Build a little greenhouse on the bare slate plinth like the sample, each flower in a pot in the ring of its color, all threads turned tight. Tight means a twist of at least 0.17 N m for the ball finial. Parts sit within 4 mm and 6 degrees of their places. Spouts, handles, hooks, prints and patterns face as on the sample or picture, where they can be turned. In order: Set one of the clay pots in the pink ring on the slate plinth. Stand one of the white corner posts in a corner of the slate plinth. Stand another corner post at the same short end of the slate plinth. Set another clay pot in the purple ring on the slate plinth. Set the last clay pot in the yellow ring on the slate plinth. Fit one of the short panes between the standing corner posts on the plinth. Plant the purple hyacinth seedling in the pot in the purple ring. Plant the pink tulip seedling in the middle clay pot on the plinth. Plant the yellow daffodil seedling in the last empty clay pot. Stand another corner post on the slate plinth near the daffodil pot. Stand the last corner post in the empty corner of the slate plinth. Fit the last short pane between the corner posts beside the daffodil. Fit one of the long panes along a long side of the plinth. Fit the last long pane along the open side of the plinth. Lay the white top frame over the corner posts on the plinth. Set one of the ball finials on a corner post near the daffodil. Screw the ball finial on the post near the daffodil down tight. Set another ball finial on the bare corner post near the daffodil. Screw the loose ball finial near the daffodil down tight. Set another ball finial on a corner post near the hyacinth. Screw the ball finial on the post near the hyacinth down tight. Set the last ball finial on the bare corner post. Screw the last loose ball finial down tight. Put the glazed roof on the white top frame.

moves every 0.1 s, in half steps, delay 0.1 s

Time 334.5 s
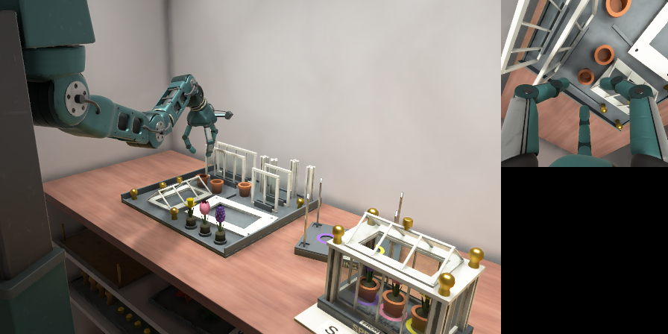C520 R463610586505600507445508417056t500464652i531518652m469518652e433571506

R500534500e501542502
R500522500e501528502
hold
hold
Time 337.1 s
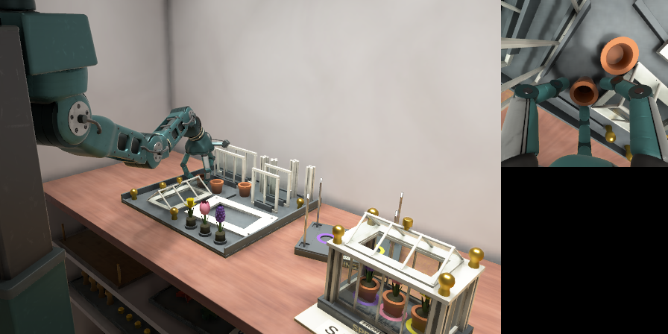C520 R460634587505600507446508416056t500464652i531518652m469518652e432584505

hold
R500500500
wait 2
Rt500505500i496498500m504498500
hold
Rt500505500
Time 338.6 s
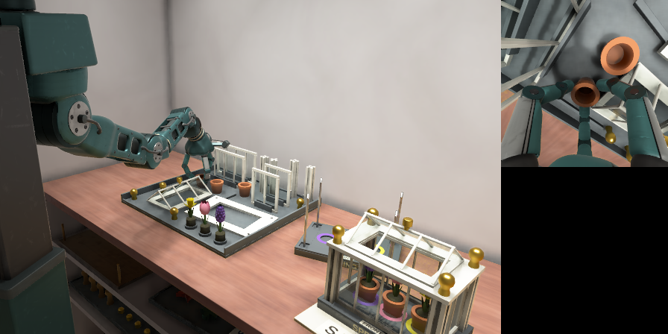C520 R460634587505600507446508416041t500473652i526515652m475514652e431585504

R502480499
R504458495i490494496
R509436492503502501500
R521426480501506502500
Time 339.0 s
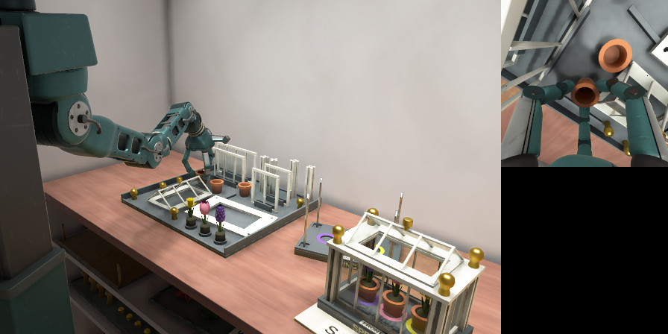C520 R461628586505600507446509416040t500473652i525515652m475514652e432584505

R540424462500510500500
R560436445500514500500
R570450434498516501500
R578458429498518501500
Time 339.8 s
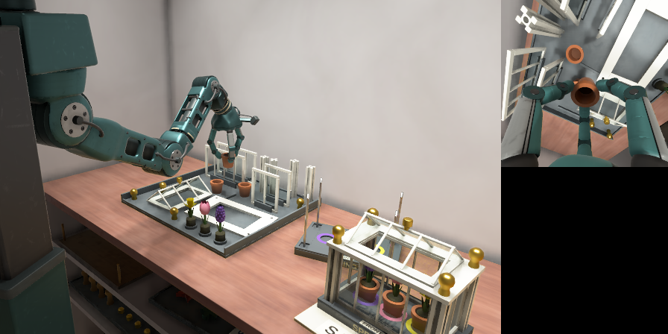C520 R486605562506600506429509430040t500473652i525515652m475514652e445587498

R579468426500518500500
R579472426498520501500
R581476425497520499500
R581478425499520498500
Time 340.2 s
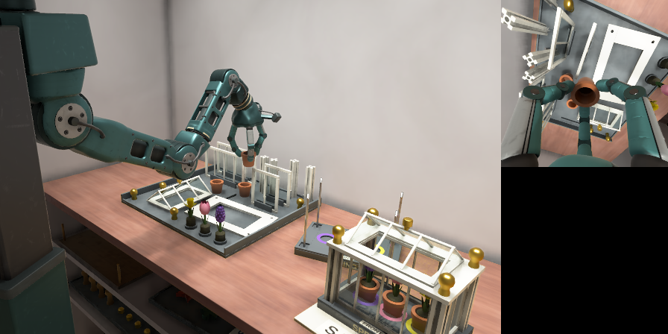C520 R503599547506600506420509440040t500473652i525515652m475514652e455586493

R581480425500520500500
R582478427500520500500
R583480424500520500500
R583480424499520498500
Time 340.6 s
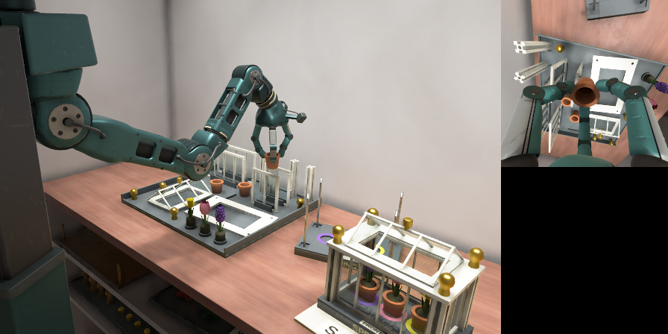C520 R520594531507600505412509453040t500473652i525515652m475514652e465584486

R581480425499520498500
R581480425500520500500
R581484425500520500500
R579494426499518498500
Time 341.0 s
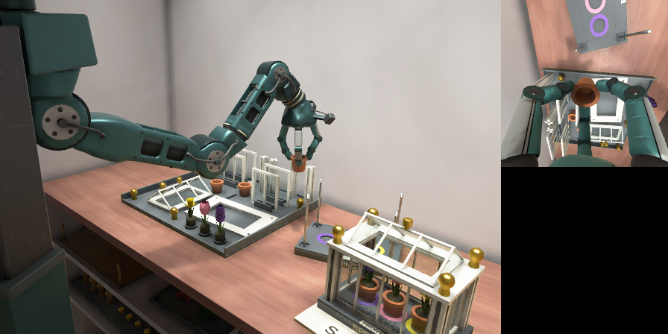C520 R537590515508600504406509466040t500473652i525515652m475514652e475579479

R577512427499518498500
R570538434500518500500
R562564444500516500500
R551584453500512500500
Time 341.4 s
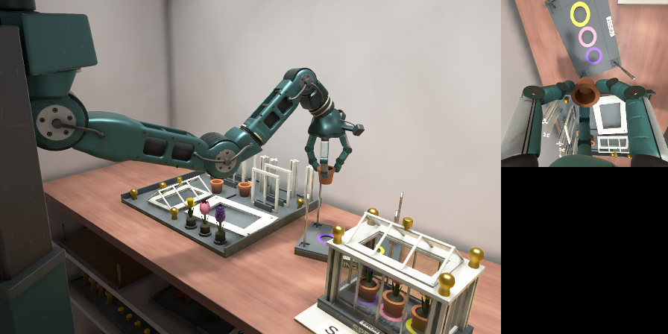C520 R553595500508600502403508478040t500473652i525515652m475514652e482575470

R545592459501510497500
R541592463501510497500
R538588465499510498500
R532578471500508500500
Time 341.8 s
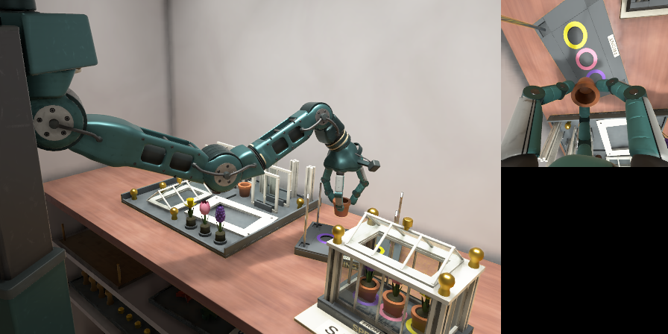C520 R562614492508600502401508486040t500473652i525515652m475514652e484580463

R525564475500506500500
R518546484501504497500
R512528488501504497500
R506516494
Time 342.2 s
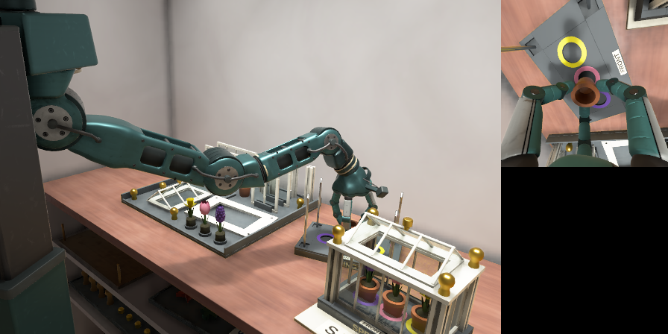C520 R567627487509600501401509490040t500473652i525515652m475514652e485581460

hold
hold
hold
Rt500507498m511495496
hold
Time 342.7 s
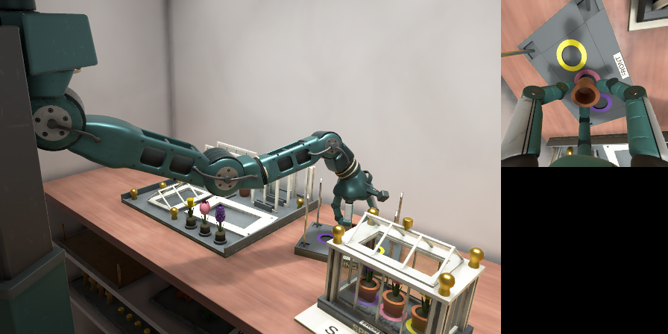C520 R568628487509600501401509491040t500473652i525515652m475514652e485581460

hold
R499502498499500503500
R501504497499500505500
R502508499500500507500
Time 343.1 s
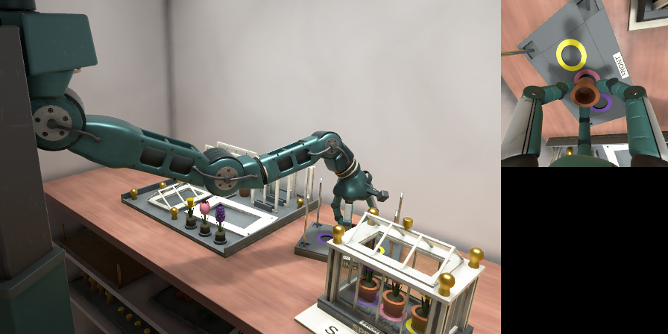C520 R568628487508600501401508491040t500473652i525515652m475514652e485581460

R500510500499500505500
R500514500499500503500
R500512500
hold
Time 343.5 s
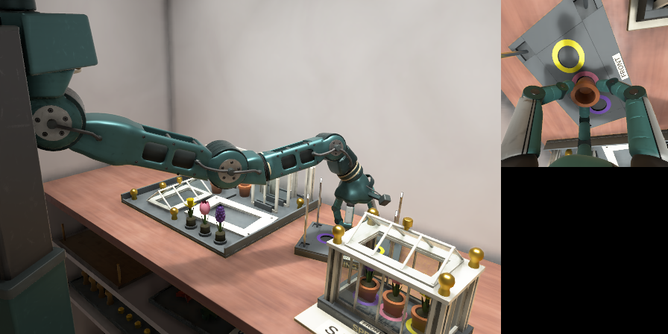C520 R568631486504600500401504491040t500473652i525515652m475514652e487577460

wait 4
Rt500504499i495497498m505497498
Rt500499500i499500500m501500500
Ri501500500m499500500
Rt500498500i501501500m499501500
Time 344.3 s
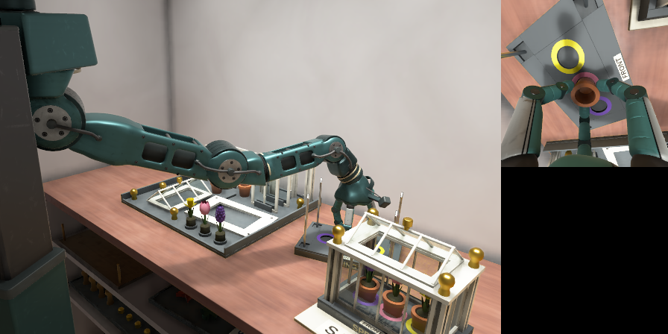C520 R568631486504600501401504491043t500472653i527515652m474515652e486577460

Rt500498500i502501500m498501500
Rt500497500i502501500m498501500
Rt500493500i505503500m495503500
Ri503502500m496502500
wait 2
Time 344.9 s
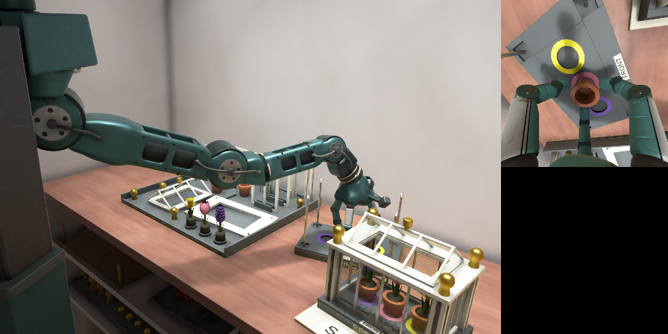C520 R568631486504600501401504491055t500464653i531518652m469518652e486577460

hold
Ri501500500
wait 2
R499488503t500501500i499499500m501499500
R499474505t500505499i494497499m505497499
R497450514503498498500t500503500i498499500m502499500
R492432521504496495500t500502500i498499500m502499500
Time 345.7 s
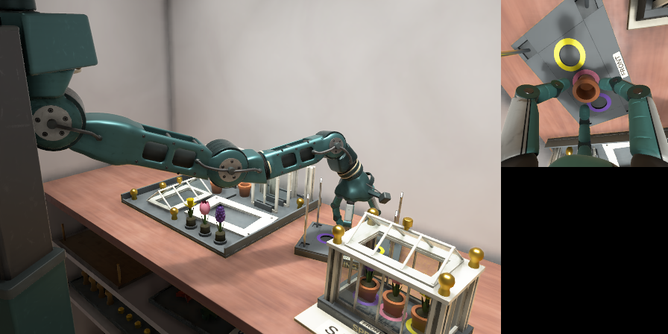C520 R568628487505600501401505491050t500466652i529517652m471517652e487577460

R489420535508494493500t500505499i495497499m506497499
R485414552511494491500t500500501i500500501m500500501
R481416565513492487500t500499500
R477424575515490486500m497502501
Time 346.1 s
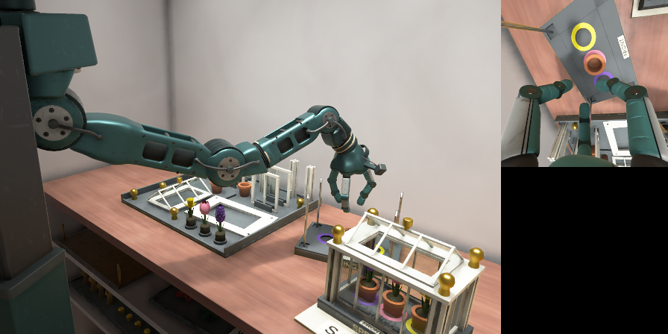C520 R566611496511599508401512487045t500469652i526515652m474515652e485577463

R474444584518490484500i501501500
R473460594519488481500
R470476600521488480500
R471484602523488479500
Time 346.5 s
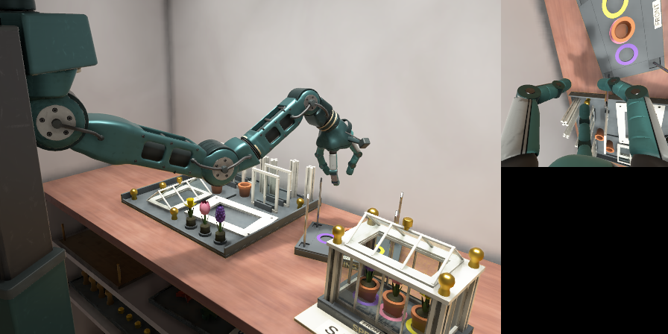C520 R561600514522595521405526482049t500467652i528516653m471517653e481579469

R471494602523486479500
R471502602523486479500
R471506595521488480500
R473508587519488481500
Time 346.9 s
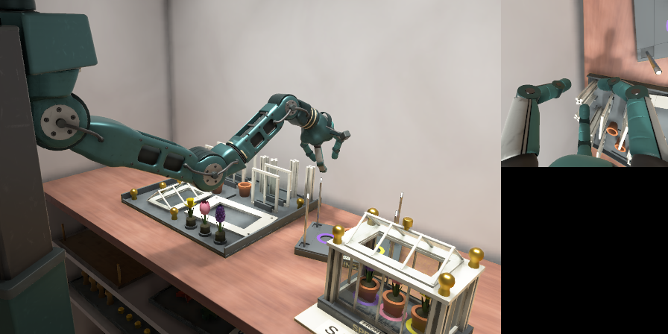C520 R555599536533586538412543479049t500467652i528516653m471517653e474585475

R480506571514490484500
R483504557512492488500
R489504540509496492500
R493504523507498496500
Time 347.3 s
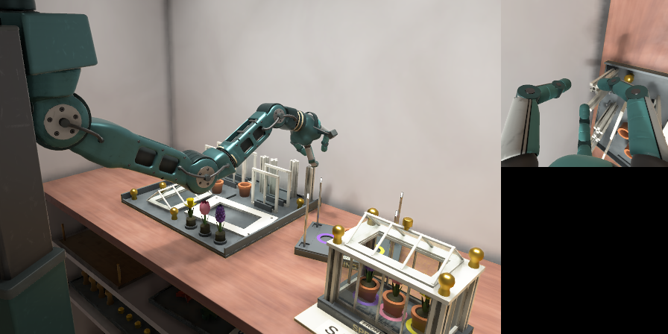C520 R551599551538578549419554478049t500467652i528516653m471517653e469589479

R497500511
hold
hold
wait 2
R500510500t500501500i497499499m503498499
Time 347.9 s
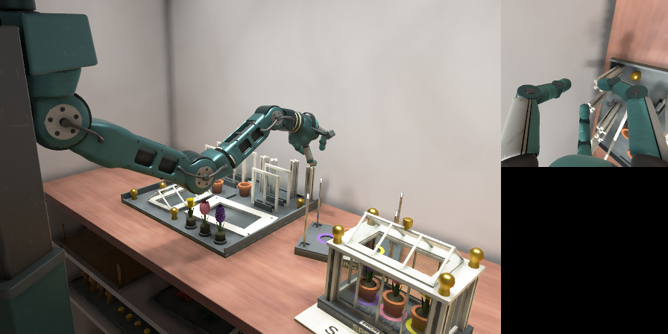C520 R550599553539577551419555478049t500467652i528516653m471517653e468589479

R500522500501500497500t500505499i493496498m507496498
R500540500t500501500i498499500m502499500
R500552500i501501500m499501500
R500562500i503502501
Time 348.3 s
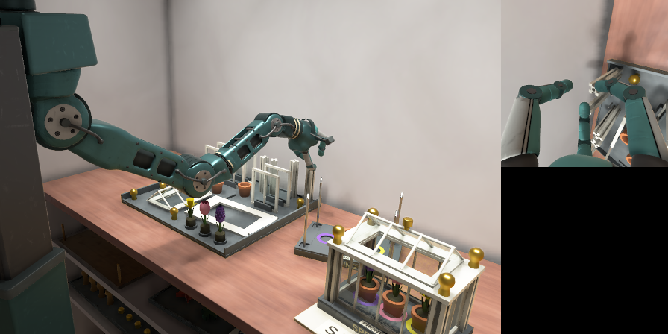C520 R550605553540576551420556478041t500470652i524514652m475514652e467591479

R500564500
R499558498
R499546498
R500532500
